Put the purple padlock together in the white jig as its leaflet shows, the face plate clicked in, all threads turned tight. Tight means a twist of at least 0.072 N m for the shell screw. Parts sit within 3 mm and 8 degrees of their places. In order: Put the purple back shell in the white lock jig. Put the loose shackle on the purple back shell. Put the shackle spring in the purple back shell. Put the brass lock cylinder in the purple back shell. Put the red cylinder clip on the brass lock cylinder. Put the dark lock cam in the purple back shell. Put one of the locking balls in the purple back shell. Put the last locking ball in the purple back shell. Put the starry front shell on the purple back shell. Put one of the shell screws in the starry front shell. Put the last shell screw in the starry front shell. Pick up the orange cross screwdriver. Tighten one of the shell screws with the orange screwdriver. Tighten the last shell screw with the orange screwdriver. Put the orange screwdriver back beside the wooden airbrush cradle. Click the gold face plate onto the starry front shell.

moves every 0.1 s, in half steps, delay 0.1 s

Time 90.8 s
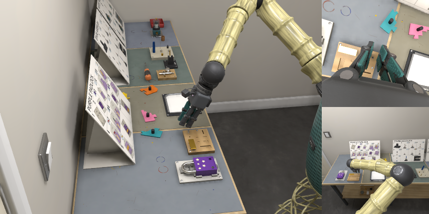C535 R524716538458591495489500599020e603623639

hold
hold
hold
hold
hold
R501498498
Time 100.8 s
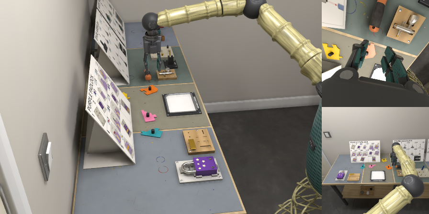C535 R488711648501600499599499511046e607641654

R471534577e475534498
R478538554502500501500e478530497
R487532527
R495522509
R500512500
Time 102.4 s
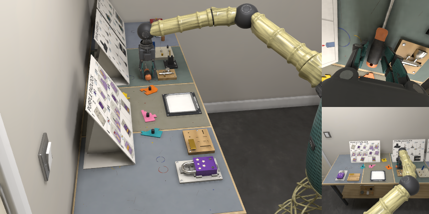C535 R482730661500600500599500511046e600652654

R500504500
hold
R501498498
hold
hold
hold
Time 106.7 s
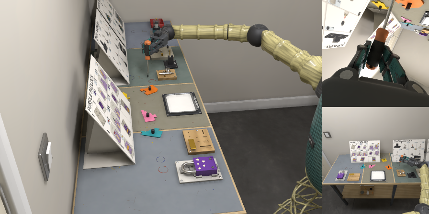C535 R484695664454501411589500454032e625685677

R501502498
hold
hold
R501504504
hold
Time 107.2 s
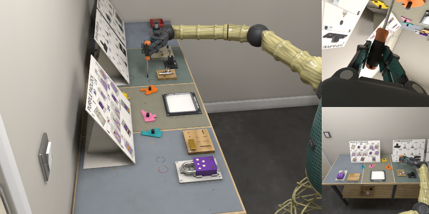C535 R484695663454501411589500454032e624686677

hold
R500504506
R500506506
R501508504
R501506503
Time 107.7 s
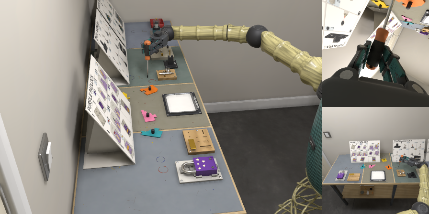C535 R484695664454499411589499454032e624686676

hold
R499504502
R500504500507500498500
R500504500512500495500
R500504500520500492500
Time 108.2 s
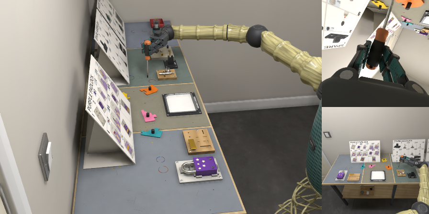C535 R484695664454502411589499454033e623685676

R500504500529500488500
R500504500535500484500
R500504500537500483500
R500506500537500483500
R498506499537500483500
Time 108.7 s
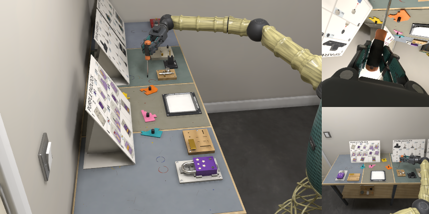C535 R484695665456530415589499454032e623677675

R498506499537500485500
R498508499537500485504
R498508499537500483500
R498508499537500483500
R499510497535500482500
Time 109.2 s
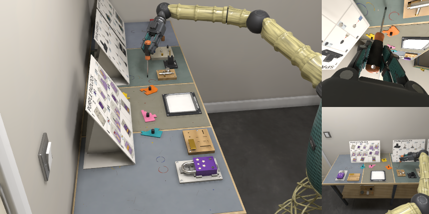C535 R484695665465564432589500454031e619663670

R501510498535500482500
R499512497535500482500
R496512499538500481500
R499512497538500481500
R499514497538500481500
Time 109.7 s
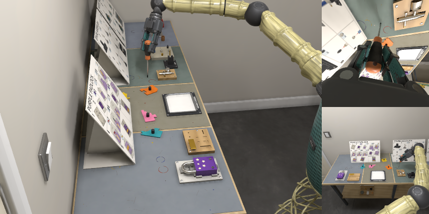C535 R484695664476585454589500454031e615653665

R498514499535500482500
R498514499535500482500
R498514499538500481500
R499514497538500481500
R499512497533500483500
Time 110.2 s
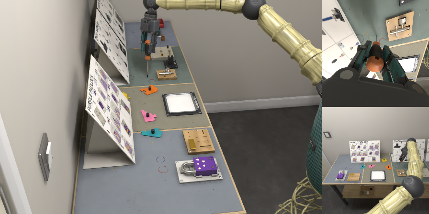C535 R484695664493599487589500454031e606639652

R500512500526500485500
R501512503518500491500
hold
R500510500503500499500
hold
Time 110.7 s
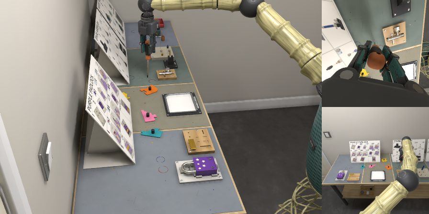C535 R484696665499600500589500454031e603636647

R499510497501500498504
hold
hold
R499510496
R497508491
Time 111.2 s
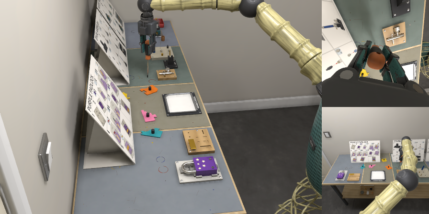C535 R484696664500600500589500454031e602635647

R492508485
R490508480
R490508480
R493508483
R495508490
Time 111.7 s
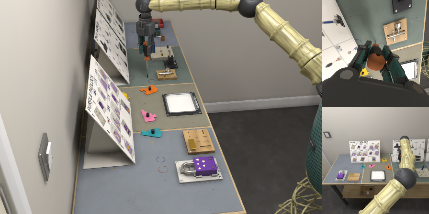C535 R482695661500600501589500454031e600635645

R497508495
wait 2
R499494496
R501474492
R507440477499494502500
R518416457499486502500e519464494
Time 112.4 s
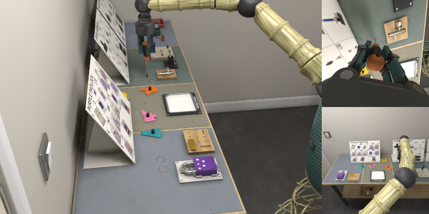C535 R482692659500600500589500454031e601632644

R524420438500466500500e524466497
R527440431501444498490e525470500
R525460430501432498500e526478504
R526472433500426500500e522488509
R525480435498424499500e520494511
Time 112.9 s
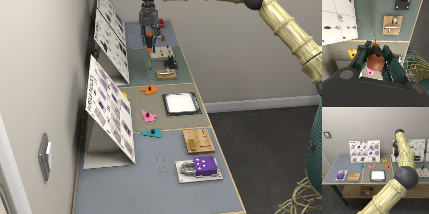C535 R487676644500600501600500491031e607625644

R525486437498426499500e515498511
R522490440500426500500e513500511
R522492438500424500500e510502509
R524494438500424500500e507504511
R524496438501424498500e508504509
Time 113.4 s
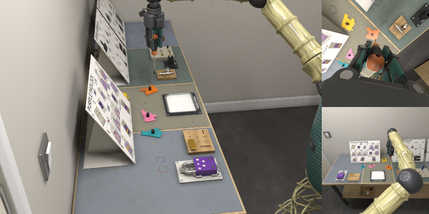C535 R493673627499600501581501558031e612624646

R524496438499424497500e504504506
R523496436498424499500e502506507
R524498434498424499500e502506507
R526498433500426500500e499506504
R526498433500424500500e497506501
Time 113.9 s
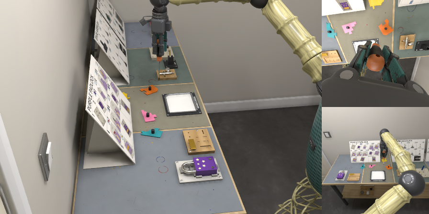C535 R500672609499600500514500599031e613625649

R526498433500424500500e496508501
R526498433498424499500e492508499
R524498432498424499500e490506499
R524498432500424500500e489506496
R527498431500424500500e487508496
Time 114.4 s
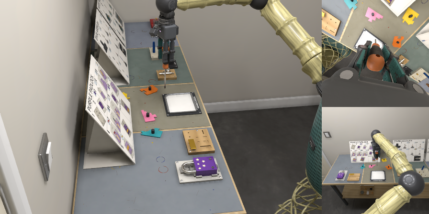C535 R506672592498600499451500587031e612627649

R527498431500424500500e485508493
R526498433498424499500e484504491
R526500433498424499500e482506490
R526498433500424500500e478508489
R526500433500424500500e477508486
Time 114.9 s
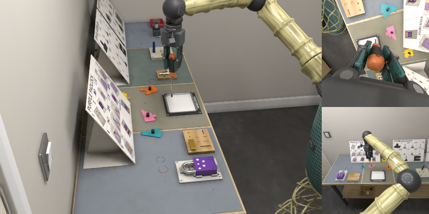C535 R513671573499600499406499533031e608628647

R524500432498424499500e476506484
R524498432498424499500e475506481
R525498435500424500500e473508481
R525500435500424500500e473508481
R525500435500424500500e471508478
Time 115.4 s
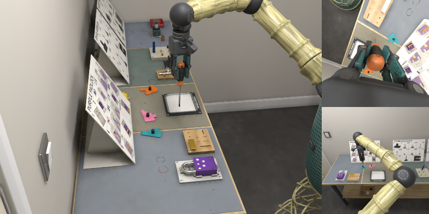C535 R519671555499600499408499461031e601630642

R525500435500424500500e470508476
R525500435498424499500e471508474
R524500432498424499500e468508471
R524500432500424500500e466510468
R527502431500426500500e465510465
